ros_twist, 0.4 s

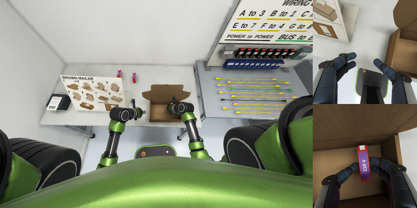R 437 -160 826, 37 -13 -92, -12 -99 9, 26, tips 0 -23 145, 12 20 147, -12 21 146. L 389 110 922, 37 11 -92, 4 -99 -10, 40, tips 0 29 145, 12 -28 146, -12 -28 147. Base. Camera 92 -5 1678, 42 -4 -91, -8 -100 0

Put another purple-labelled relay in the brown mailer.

right_twist: {linear: {x: -0.023, y: 0.024, z: 0.147}, angular: {x: -0.01, y: 0.00, z: 0.02}}
right_gripper: {position: 0.026}
right_thumb: {thumb_x: 0.000, thumb_y: 0.000, thumb_z: 0.000}
right_index: {index_x: 0.000, index_y: 0.000, index_z: 0.000}
right_middle: {middle_x: 0.000, middle_y: 0.003, middle_z: 0.000}
left_twist: {linear: {x: 0.000, y: 0.000, z: 0.000}, angular: {x: 0.00, y: 0.00, z: 0.00}}
left_gripper: {position: 0.040}
left_thumb: {thumb_x: 0.000, thumb_y: 0.000, thumb_z: 0.000}
left_index: {index_x: 0.000, index_y: 0.000, index_z: 0.000}
left_middle: {middle_x: 0.000, middle_y: 0.000, middle_z: 0.000}
cmd_vel: {linear: {x: 0.000, y: 0.000}, angular: {z: 0.000}}
